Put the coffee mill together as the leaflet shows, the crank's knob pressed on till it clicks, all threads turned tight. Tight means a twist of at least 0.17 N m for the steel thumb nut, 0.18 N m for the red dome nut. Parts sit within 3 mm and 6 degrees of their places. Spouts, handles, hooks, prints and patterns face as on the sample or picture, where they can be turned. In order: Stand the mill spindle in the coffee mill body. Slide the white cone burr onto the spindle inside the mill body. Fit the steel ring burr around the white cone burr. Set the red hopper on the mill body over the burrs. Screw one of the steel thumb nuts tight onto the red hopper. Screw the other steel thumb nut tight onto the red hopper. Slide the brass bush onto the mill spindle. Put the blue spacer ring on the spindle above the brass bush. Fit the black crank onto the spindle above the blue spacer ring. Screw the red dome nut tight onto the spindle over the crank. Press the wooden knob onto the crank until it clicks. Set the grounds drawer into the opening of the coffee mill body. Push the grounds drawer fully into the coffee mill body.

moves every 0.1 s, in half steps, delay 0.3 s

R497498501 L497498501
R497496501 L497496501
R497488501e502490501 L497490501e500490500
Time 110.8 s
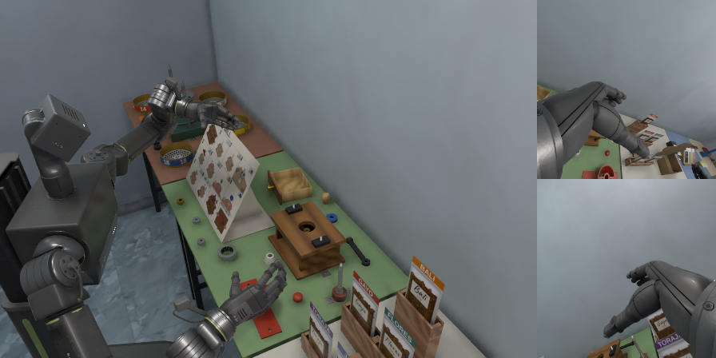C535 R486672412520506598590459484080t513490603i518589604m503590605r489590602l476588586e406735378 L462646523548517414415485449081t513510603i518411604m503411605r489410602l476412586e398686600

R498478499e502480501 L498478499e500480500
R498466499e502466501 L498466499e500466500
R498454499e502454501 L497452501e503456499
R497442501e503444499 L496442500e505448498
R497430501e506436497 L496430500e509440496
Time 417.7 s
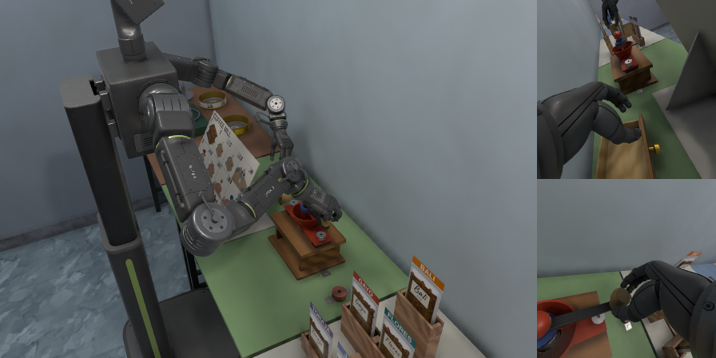C535 R531710498510596524594499465032t513517604i520561605m505561605r491535551l481533546e459663434 L498727599472594482447501585038t513486604i520436605m505435605r492466555l482467550e434658646

R496498499500502500500t501514497i499494499m500493498r500499501l500501500
R494500498t501519495i499491498m500491497r500500498l501501498
R494498498500504500500t501514497i499492499m500495499
R496498499t500510498i499494499
Rt500506499i499495499m500498500r500500498l500500498
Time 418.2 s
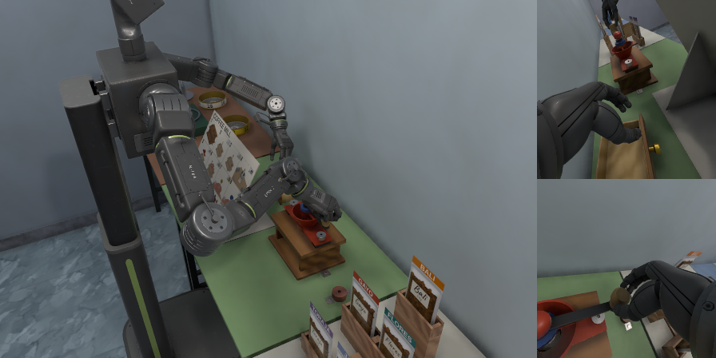C535 R531710498510596524594499465026t513520604i520560605m505558604r491534554l482533549e459663434 L498727599472594482447501585038t513486604i520436605m505435605r492466555l482467550e434658646

Rt500504499i499496499m500499500r500500498
Rt500503499i500497499
Rt500503500i500498500m501500500r500501499l500501500
Rt500502500r500501501l500500501
Rm500501500r500500502
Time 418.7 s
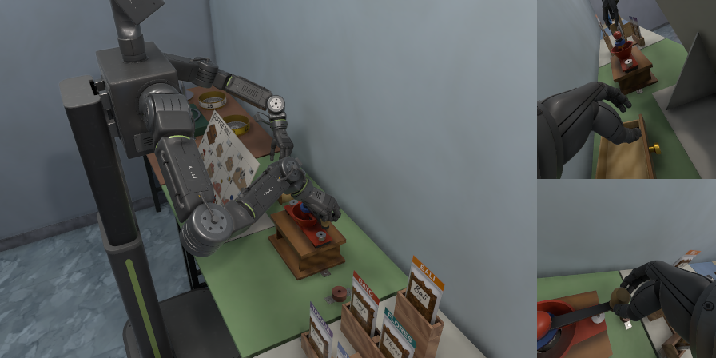C535 R531710498511596524593499463027t513519604i520560605m505558605r492534550l482533545e459664434 L498727599472594482447501585038t513486604i520436605m505435605r492466555l482467550e434658646

Rt500501500i500499500
Rr500500499
Rt500499500i500501500l500500499
Rt500499500m500501500
Rt500498500i500502500m500502500
Rt500497500i500503500m500503500
Rt500495500i500505500m500505500r500500501l500500501
Rr500500502l500500502
Rm500504501r500500503
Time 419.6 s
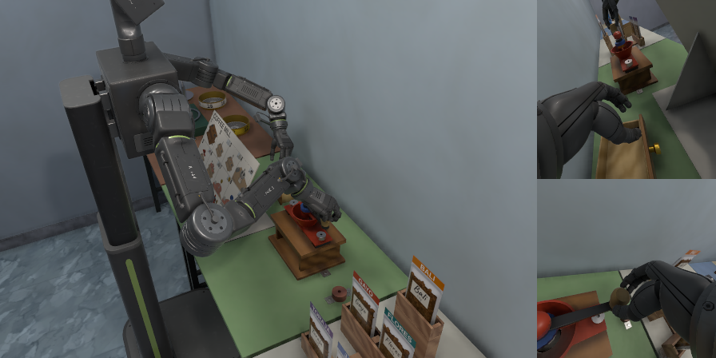C535 R531710498511596524593499463030t513517605i520561606m505560605r492535550l482533545e459664434 L498727599472594482447501585038t513486604i520436605m505435605r492466555l482467550e434658646

Rr500500503l500500502
Rm500501500
Rr500500502l500500501
Rl501500501
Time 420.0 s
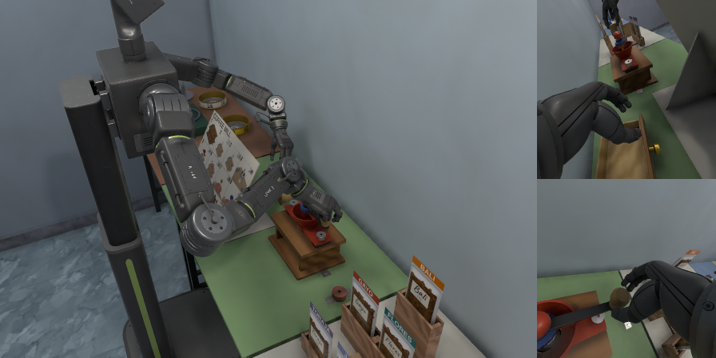C535 R531710498511596524593499463040t513513605i520566606m505565605r492535551l482533547e459664434 L498727599472594482447501585038t513486604i520436605m505435605r492466555l482467550e434658646

Rr500499502l501499502
Rl500500501
Rl500500501
hold
Rt500503500i499496500m500498500
R498498501t500505500i499494500m500495500
R499498504t500505500i500494500
Rt500505500i500494500m500495500
Rt500504500i500494500m500496500
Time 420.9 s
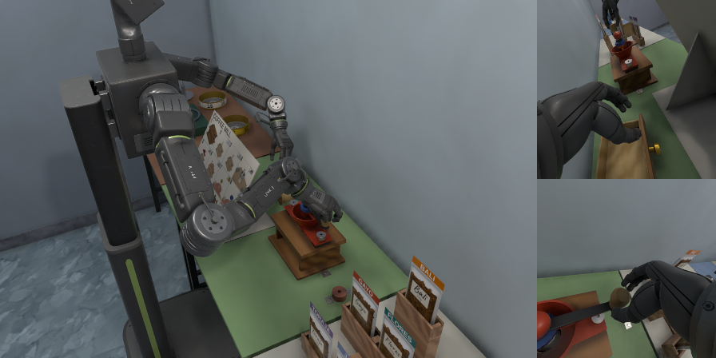C535 R531710498511596524593499463038t513514605i520565606m505565605r492534555l482533550e459664434 L498727599472594482447501585038t513486604i520436605m505435605r492466555l482467550e434658646

Rt500504500i500496500m500496500
Rt500499499i500499499m500496500
R498496501498500499500t500502499i500496499m501500500
R497494503497500497500t500508498i499494498m500498499r500500499
R495492503t501515497i499492498m500496498r500500497l500500498
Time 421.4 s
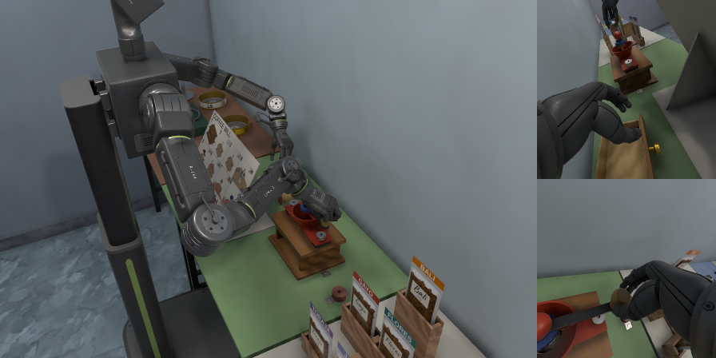C535 R531710498511596524593499463028t513518605i520559606m505558605r492534555l482533550e459664435 L498727599472594482447501585038t513486604i520436605m505435605r492466555l482467550e434658646

R495492503497500497500t501518496i499491498m500494498l501500498
hold
Ri499491498r500500498l501501498
R498498499498500499500t502516496r500500498l500500498
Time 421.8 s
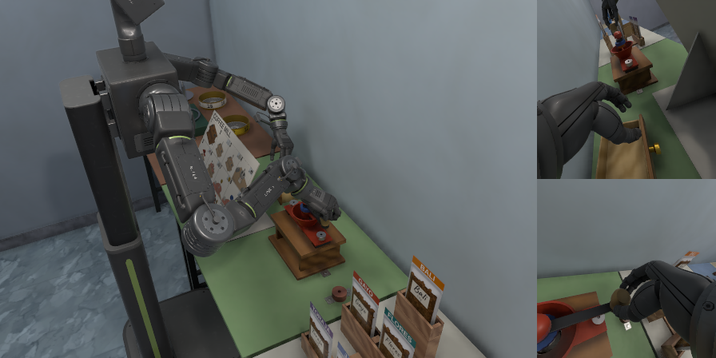C535 R531709499512597523593498463026t512518604i520557605m505557605r492534554l482533549e459664435 L498727599472594482447501585038t513486604i520436605m505435605r492466555l482467550e434658646

R498500499r500500498l500500498
hold
Rt501512498i499493499m500496499r500500498l500500499
Rt500504500i500498500m500499500r500501500
Rt500499500i500501500m500501500r500500501l500500501
R496500501t500498500
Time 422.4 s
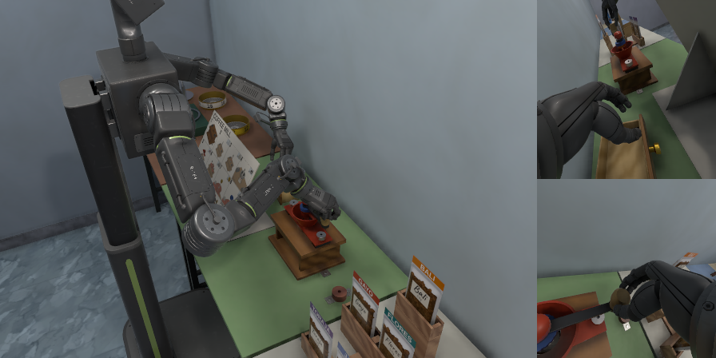C535 R531709499512597522593497463026t513519604i521558606m505557605r492533550l482533546e459665435 L498727599472594482447501585038t513486604i520436605m505435605r492466555l482467550e434658646

Rt500498500i500502500m500502500
Rt500498500i500502500m500502500
Rt500495500i500507500m500506500r500500501
Rt500496500m500506500r500500502l500500501
R498498499i499504499r500500503
Rl500500501
Rl500500501
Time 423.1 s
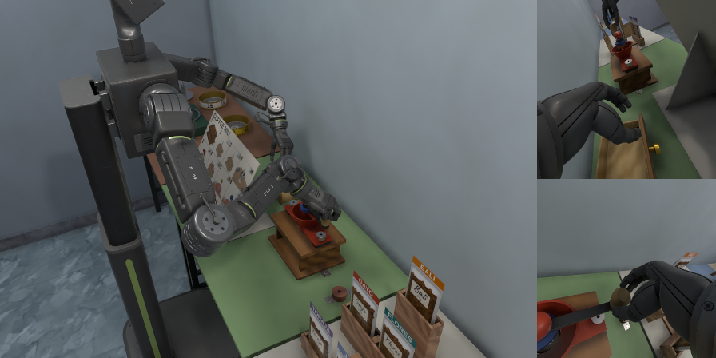C535 R531709499512597522593497463033t512515605i521562606m505561605r492534551l482533546e459665435 L498727599472594482447501585038t513486604i520436605m505435605r492466555l482467550e434658646

Rr500500501l500499503
hold
hold
Rt500505500i500495500m500495500r500500501
hold
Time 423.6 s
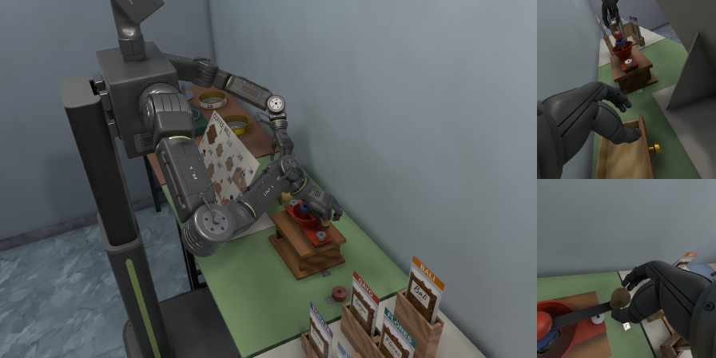C535 R531709499512597522593497463041t512513605i520566605m506566605r492533555l482533549e459665435 L498727599472594482447501585038t513486604i520436605m505435605r492466555l482467550e434658646

Rt500505500m500495500
Rt500505500i500496500m500495500
Rt500505500i500496500m500495500
Rt500505500i500496500m500495500
Rt500503499i500499500m500499499
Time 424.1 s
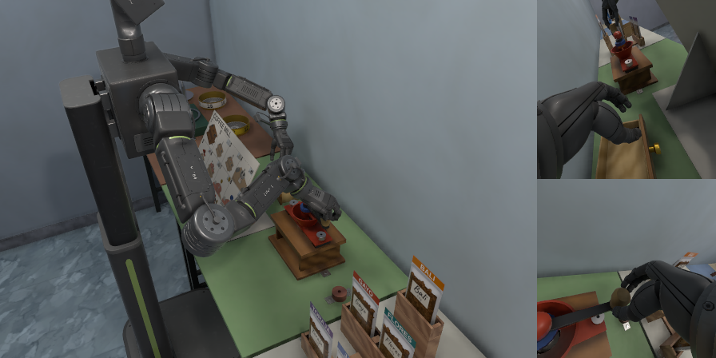C535 R531709499512597522593497463031t512517605i520561605m505561605r492533556l482532550e459665435 L498727599472594482447501585038t513486604i520436605m505435605r492466555l482467550e434658646

Rt501509497i499497499m500496498r500501498l501501498
Rt501515496i499495499m500494497r500500497
Rt501515496i499494498
Ri499493499m499492498r500500498l500500498
Rr500500498l500500498
Rr500500498
Rr500500498l500500498
hold
R496496501r500500498l500501498
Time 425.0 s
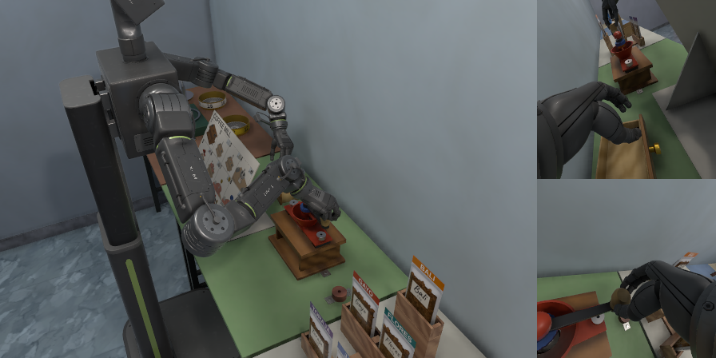C535 R531709499512597522593497463026t512520604i520559605m505558605r492534552l482533547e459665435 L498727599472594482447501585038t513486604i520436605m505435605r492466555l482467550e434658646

R496494501
R494494500r499501498l500501498
hold
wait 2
R498498499r500501499l500501499
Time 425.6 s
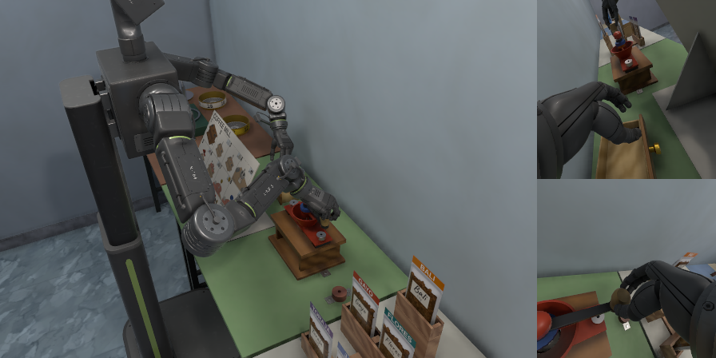C535 R530709499512597522593497463026t512520604i520559605m505558605r492534549l482534544e459665435 L498727599472594482447501585038t513486604i520436605m505435605r492466555l482467550e434658646

Rt500507499i500497499m500497499
Rt500501500i500500501m500499500r500500501l500500501
Rt500499500i500501500m500501500r500499501l500499501
Rt500499500i500502500m500502500
Rt500498500i500502500m500502500
Rt500498500i500503500m500503500
Rt500495500i500505500m500506500r500500502l501499502
Rr500500503
Rl501498503
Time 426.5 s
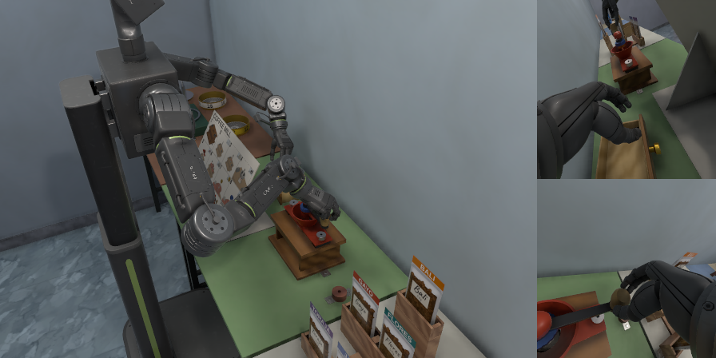C535 R530709499512597522593497463030t512518604i520561606m505560605r492534548l481534544e459664435 L498727599472594482447501585038t513486604i520436605m505435605r492466555l482467550e434658646

hold
Rm501500500r500500502l500499502
hold
Rr500500502l500500502
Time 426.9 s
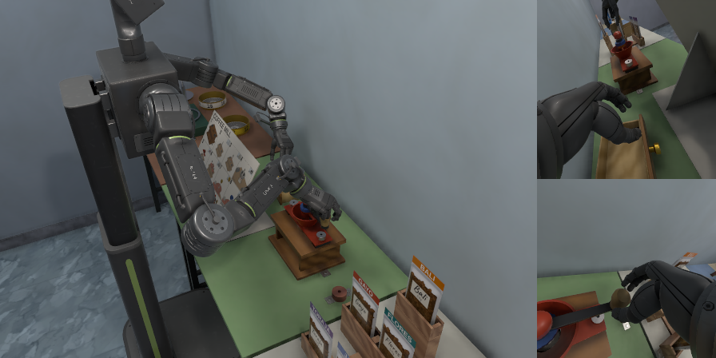C535 R530709499512597522593497463040t512513604i520566606m505566605r492534551l482533547e459664435 L498727599472594482447501585038t513486604i520436605m505435605r492466555l482467550e434658646

Rr500500502
hold
Rr500500502l500501501
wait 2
R497480497500498500500 L507506506505488497500t500496500i500504500m500505500
R497462495500494500500e511468484 L515514513510474495500
R499446504502484501500e517450478 L524522517516462494500t500496500i500504500
R499438516506472502500 L527526520519456493500i500500501m500501500
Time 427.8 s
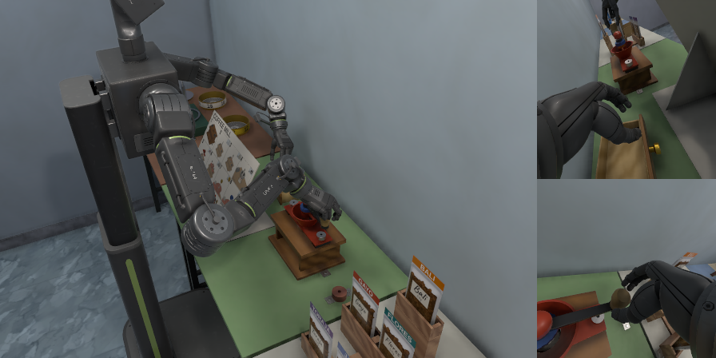C535 R530709499512597522593497463041t512513604i520566606m506566605r492534555l482533550e459664435 L498727599472594482447501585038t513486604i520436605m505435605r492466555l482467550e434658646

R499440533508462502500 L529526521519452491500t500489498i500505500m500505499r500500499l500500499
R498446545508456502500 L527524520519452491500t499500500i500500501m500500501r500500501l500499500
R496460559508452502500 L526522518519452491500t500489498i499506499m500506499r500500499l500500499
R490474572510452503500 L523518515521452491500t500504501i500499500m500499501r500500501l500500501
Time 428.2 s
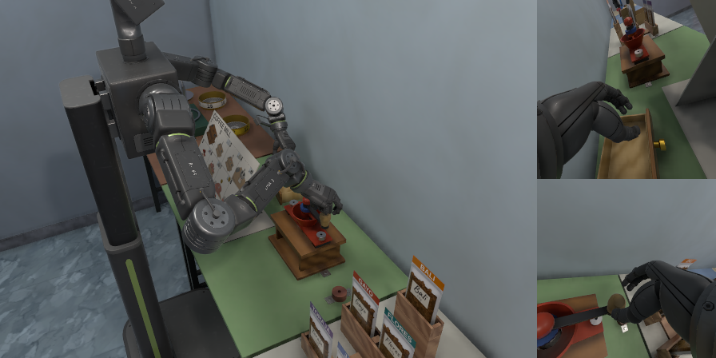C535 R530702499510597523595497470041t512513604i520566606m506566605r492534555l482533550e461658432 L501730601476596484434496575029t513482604i520439605m505440605r492466555l482467550e433658647

R484488585510450503500 L521516512521452491500t500503501
R479500594510452503500 L519514507519452491500i501498500
R475508603510452503500 L519514505519452491500m500499500
R473512611510450503500 L519514505519450491500l500500499
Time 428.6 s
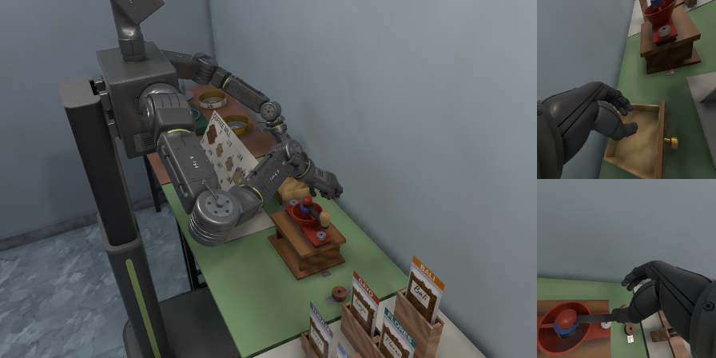C535 R530696507502596529600499493041t512513604i520566606m506566605r492534555l482533550e465653431 L506734604484598490417492555018t513474603i519443605m505444605r492466555l482467550e433655648

R470514618510450503500 L524518509520450489500
R469518622510450503500 L530522513520450489500
R469520624510450503500 L537528515520450489500
R467518622510452501500 L541532516521450491500e523544448
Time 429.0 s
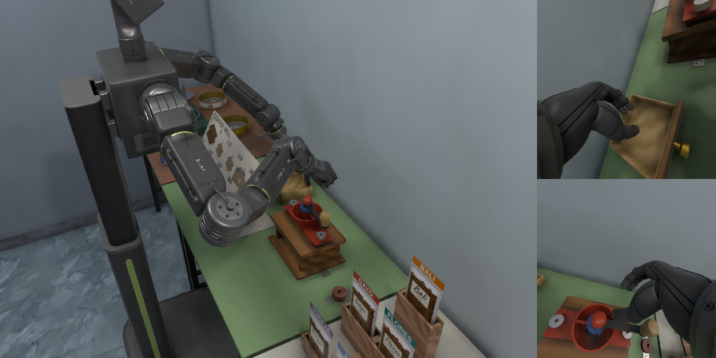C535 R527696522493594533598501519041t512513604i520566606m506566605r492534555l482533550e469659437 L509737606489599497405491531026t513480605i520441605m505441605r492466556l482467551e435654647

R472516604508458500500 L545538517521450491500e533542437
R476512583506468500500 L549540518521452491500
R485508552504480501500 L546540519519456491500
R490502528 L541536516517460492500
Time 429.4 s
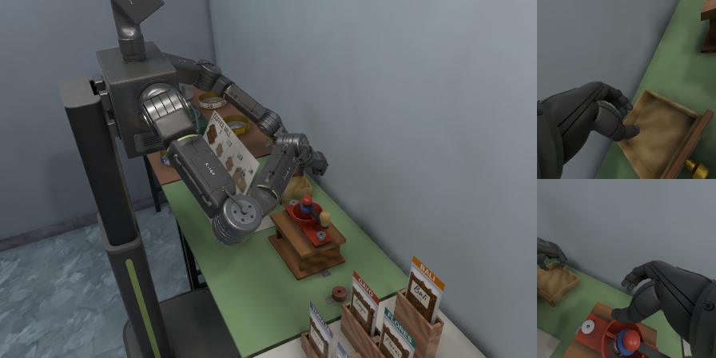C535 R522699540483593534590501544041t512513604i520566606m506566605r492534555l482533550e475669448 L515741608494600505400493504026t513480605i520441605m505441605r492466556l482467550e436661642

L528526512512472495500
hold
hold
L499500502502498499500
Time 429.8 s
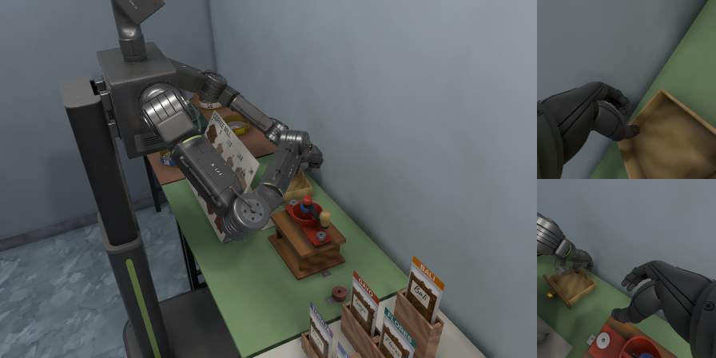C535 R520701551478592533583500556041t512513604i520566606m506566605r492534555l482533550e478673455 L522747611495599514402498480026t513480605i520441605m505441605r492466556l482467550e442667631

hold
hold
hold
L498510501
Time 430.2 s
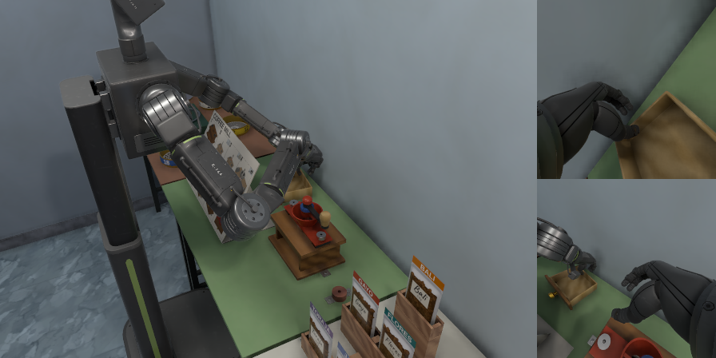C535 R519701551477591533583500556041t512513604i520566606m506566605r492534555l482533550e478673456 L524749612495599516404500473026t513480605i520441605m505441605r492466556l482467550e443668627

L498520501
L498530501
L498532501
L498532499
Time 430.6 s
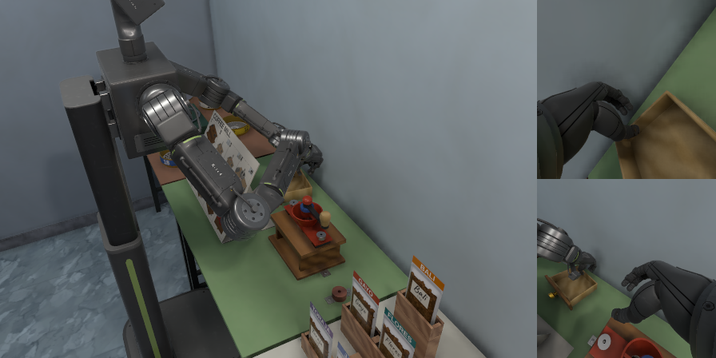C535 R519701551477591534583500556041t512513604i520566606m506566605r492534555l482533550e478673456 L525750612496598517404500473026t513480605i520441605m505441605r492466556l482467550e444669626

L498528501
L498520501
hold
hold
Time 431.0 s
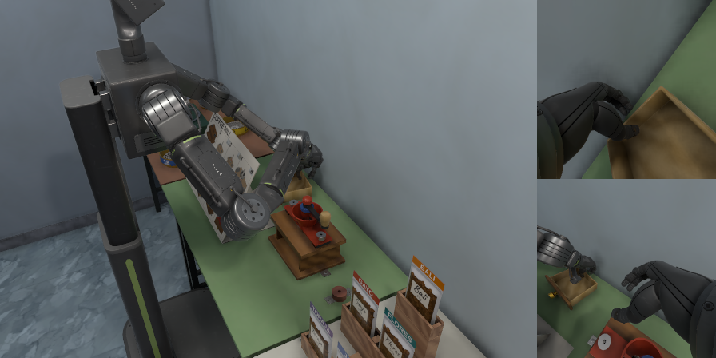C535 R519701551477591533583500556041t512513604i520566606m506566605r492534555l482533550e478674456 L525755612496598517404500473026t513480605i520441605m505441605r492466556l482467550e444671623

Lt500497500i500502500m500503500
Lt500494500i500505500m500505500
Lm500505500
Lt500495500i500505500m500505500
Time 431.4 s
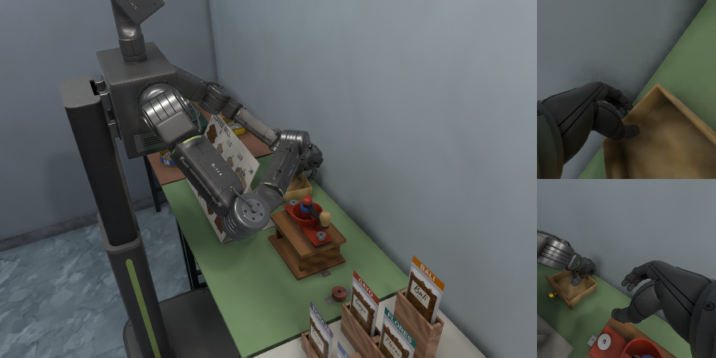C535 R519701551477591534583500556041t512513604i520566606m506566605r492534555l482533550e478673456 L525757612496598517404500473026t513480605i520441605m505441605r492466556l482467550e444672620

Lt500495500i500505500m500505500
Lt500495500i500505500m500505500
Lt500495500i500505500m500506500
Lt500495500i500505500m500506500
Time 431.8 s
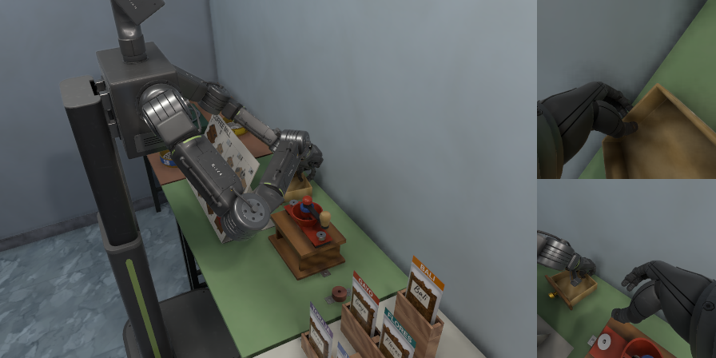C535 R519701551477591534583500556041t512513604i520566606m506566605r492534555l482533550e478674456 L525757612496598517404500473014t513474605i520447605m505447605r492466556l482467550e444672620

Lt500495500i500505500m500506500
Lt500499500i500505500m500500499
Lt500495498i499502499m500503498
Lt501488496i498504498m499506497r500500498l500500499
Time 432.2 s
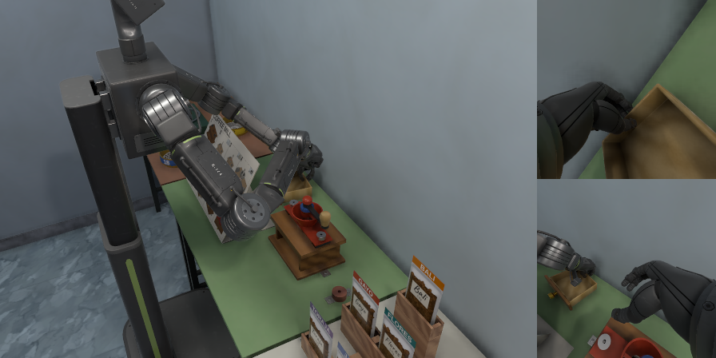C535 R519701551477591534583500556041t512513604i520566606m506566605r492534555l482533550e478673456 L525757612496598517404500473003t513469605i520453606m505453606r492466556l482467550e444672620

Lt502481492i498506496m499509496l501500498
Lt502480492i498508497m499509496r500500497
Ll501499498
Li498508497r500500498l501500498
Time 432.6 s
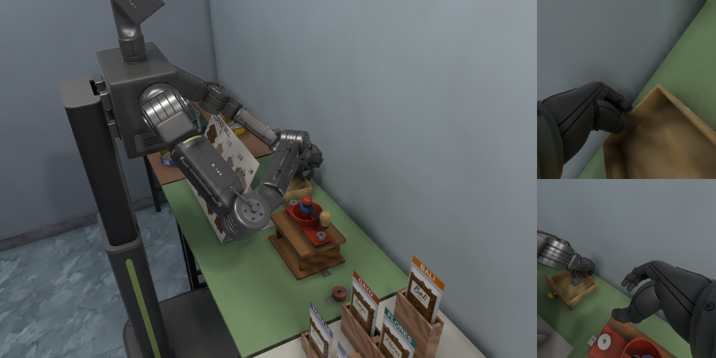C535 R519701551477591533583500556041t512513604i520566606m506566605r492534555l482533550e478674456 L525757612496598517404500473001t513468605i520454605m505454605r492466555l482467549e444672620

Lr500500498
Lr500500498l500500498
hold
Lr500500498l500500498
hold
L498498501500498500500r500500498l500499498
L494498507500486500500
L491498516500474500500
L490498522500462500500r500499499l500499499
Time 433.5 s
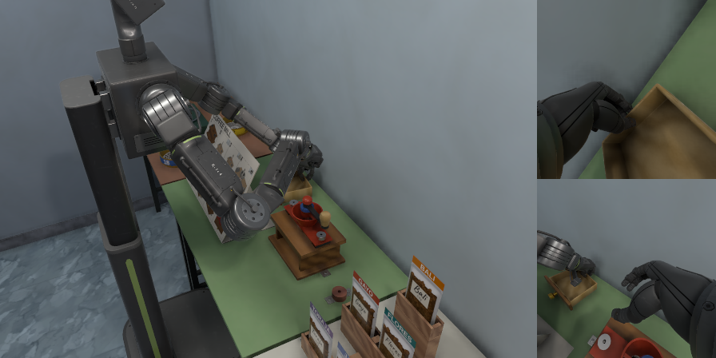C535 R519701551477591534583500556041t512513604i520566606m506566605r492534555l482533550e478673456 L525757612496598517404500473000t513467605i520454605m505454606r492467550l482467545e444672620

L487498525500456500500
L484498527500454500500
L482498528500454500500
L482498528500454500500m499510495r500499499
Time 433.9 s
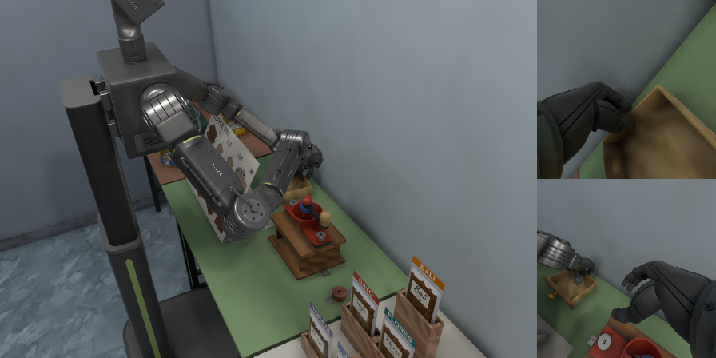C535 R519701551477591533583500556041t512513604i520566606m506566605r492534555l482533550e478673456 L524757614494598516407500463000t512467605i519454605m505454606r492466549l482466543e444673619

L480498526500452500500
L479498523500452500500e513498475
L477498523500452500500e513496477
L475498522500452500500e511496476
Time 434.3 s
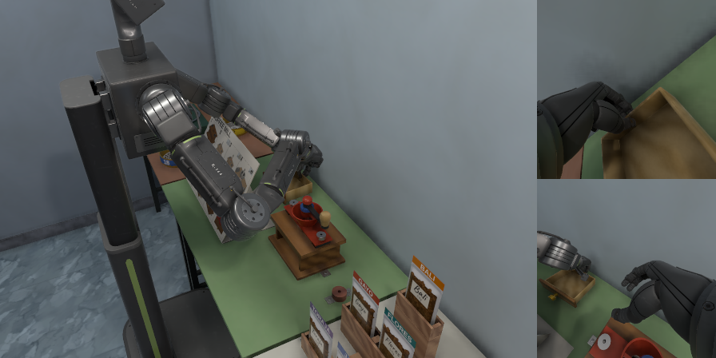C535 R519701551477591534583500556041t512513604i520566606m506566605r492534555l482533550e478673456 L522757618490598514419500442000t512467604i519455605m505454606r492466548l482465543e445674617

L474498520500452500500e510498474
L472498519500452500500
L470498516500452500500
L468498516500452500500
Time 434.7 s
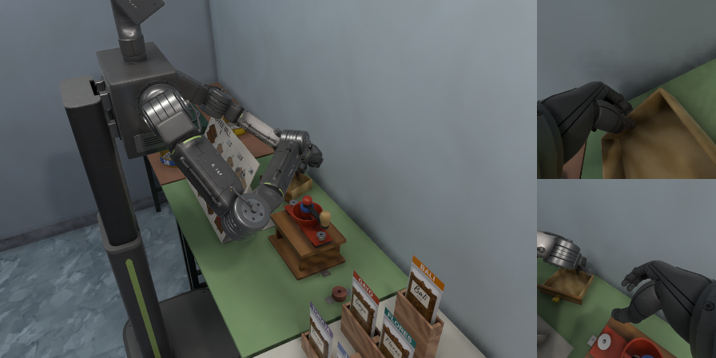C535 R519701551477591534583500556041t512513604i520566606m506566605r492534555l482533550e478674456 L519757621487599511436500423000t511467604i519455605m504454606r492465547l482465543e446673614

L469498514500452500500
L468498512500454500500
L471498508500460500500
L477498508500470500500
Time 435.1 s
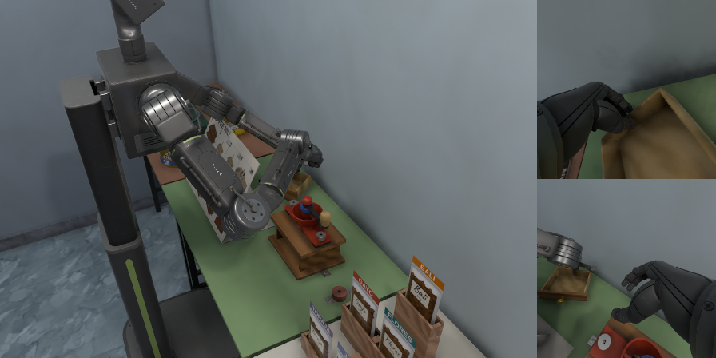C535 R519701551477591534583500556041t512513604i520566606m506566605r492534555l482533550e478673456 L515757624485599507458500409000t511467604i519455605m504454606r492465547l482465543e447673610

Lt503486495i499505498m501508496r500499500
Lt501495499i500502500m500503499
Lt500501500i500499500m499500500r500501500
Lt500501500i500498500m499499500r500501500
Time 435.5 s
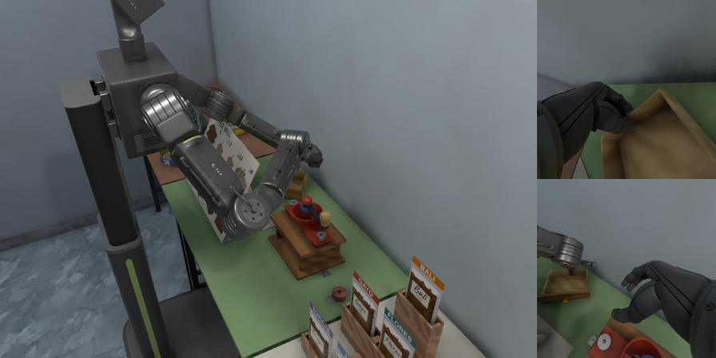C535 R519701551477591534583500556041t512513604i520566606m506566605r492534555l482533550e478673456 L511757625483599503479500402000t511467604i519455605m504454606r492465547l482465543e448673607

Lt500501500i500497500m500498500
Lt500501500i500497500m500497500
Lt501505499i500494500m500494500r500500501l500501501
Lt501508499i500493500m500492499
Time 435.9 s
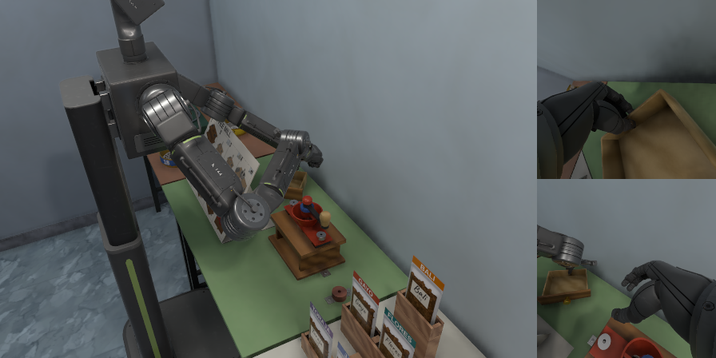C535 R519701551477591534583500556041t512513604i520566606m506566605r492534555l482533550e478673456 L510757626483599503482500402004t511470605i519454605m503453606r492465547l482465543e449673606

Lt501506499m501494499r500501505l500501504
Li500496500r500501504l500501503
Lt501501500m501499500
Lr500500502l501501504
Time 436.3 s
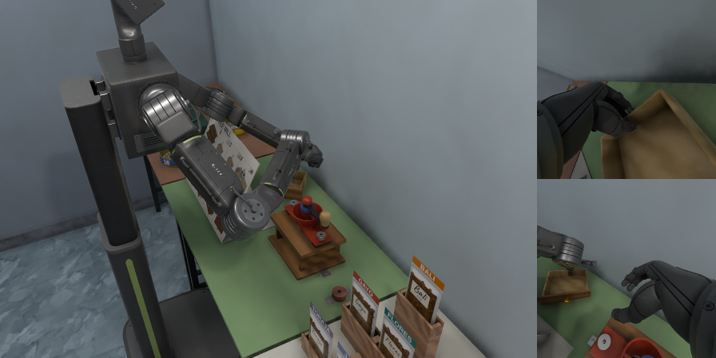C535 R519701551477591534583500556041t512513604i520566606m506566605r492534555l482533550e478673456 L510757626483599503482500402013t511474604i519448605m504447606r492465548l482466543e449673606

hold
Lr500500502
Ll500500501
Lr499500502
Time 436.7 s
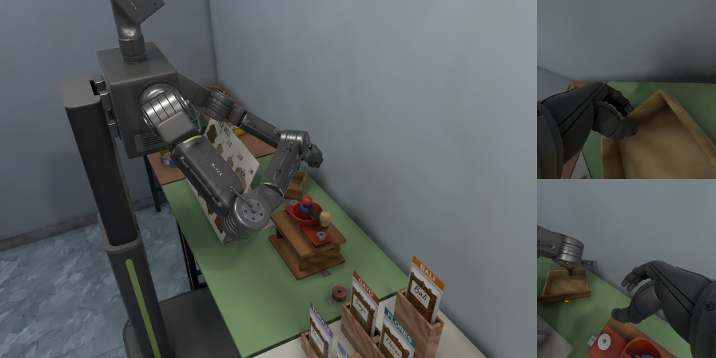C535 R519701551477591534583500556041t512513604i520566606m506566605r492534555l482533550e478673456 L510757626483599503482500402020t512477604i519445605m505444605r492466552l482467548e449673606

hold
hold
Lr500500501
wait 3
R494514513501494498500t500495500i500505500m500505500 L496480501500508500500t500505500i500495500m501495500
R492532529501488496500t500492500i500507500m500508500 L496462501500516500500
R488560551502480492500t500493500 L493442504500528500500e474482607
R484580570501472490500 L486434504500536500500e477460616
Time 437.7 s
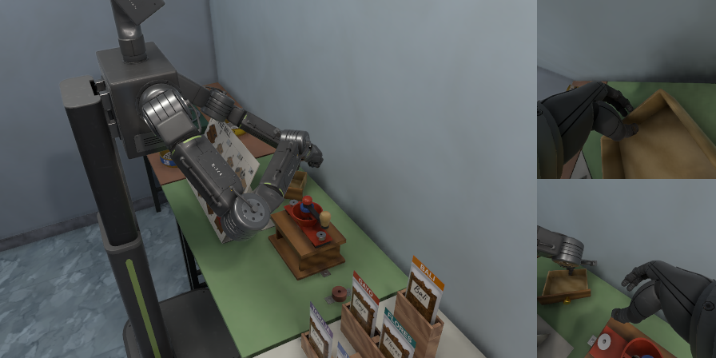C535 R519701551477591534583500556041t512513604i520566606m506566605r492534555l482533550e478673456 L510757626483599503482500402020t512477604i519445605m505444605r492466556l482468550e449673606

R479594588502466486500 L476434506500542500500e477448618
R478598598502460484500 L467436507499546502500e475442611
R475598603503458482500 L462438510499548502500e467444603
R470596606503456482500 L459438511498548501500e458446596
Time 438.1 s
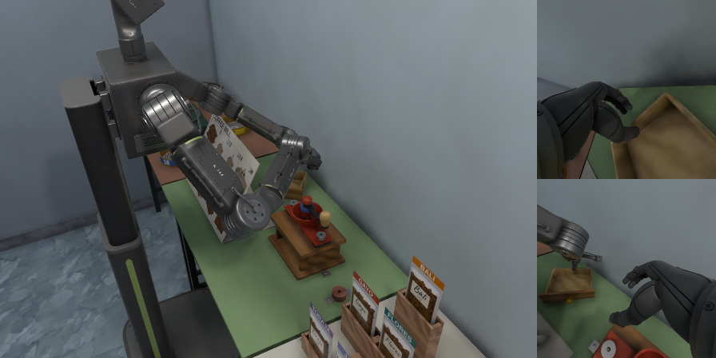C535 R518708557477592532577497563055t512506605i520573606m506573605r492534555l482533550e478677461 L511750626484599505471500404030t512482604i519440605m506439605r492466556l482468550e445671620

R460596603503456482500 L458438515494548498500e449448592
R450598596503456482500 L456438517490548497500
R439598584502460484500 L450440521487546494500
R434596573502464486500 L445444524484544491500
